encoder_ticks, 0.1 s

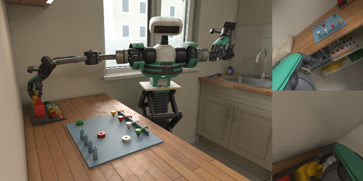R joints 103 107 -98 69 50 -87 88, 167 -833 131, 1 -1 -100, -57 -82 1, 31, tips 14 25 124, 24 71 125, 6 70 125, -10 41 57, -21 41 51. L joints 113 91 -70 129 127 -84 -15, 298 236 337, 0 0 -100, -46 89 0, 96, tips 15 12 123, 21 -106 124, 4 -106 125, -13 -107 122, -28 -104 102. Torso joints 300. Base. Camera 1295 -510 438, -94 23 -26, 24 97 0
3225,3267,931,2828,2615,1059,3048,31,14,25,124,24,71,125,6,70,125,-10,41,57,-21,41,51,3333,3085,1254,3514,3497,1091,1875,96,15,12,123,21,-106,124,4,-106,125,-13,-107,122,-28,-104,102,300,0,0,2048

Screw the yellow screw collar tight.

3218,3201,923,2740,2631,984,3149,16,16,37,121,23,63,124,6,65,123,-10,41,56,-21,41,51,3334,3087,1255,3515,3499,1091,1875,96,15,12,123,21,-106,124,4,-106,125,-13,-107,122,-28,-104,102,300,0,0,2048
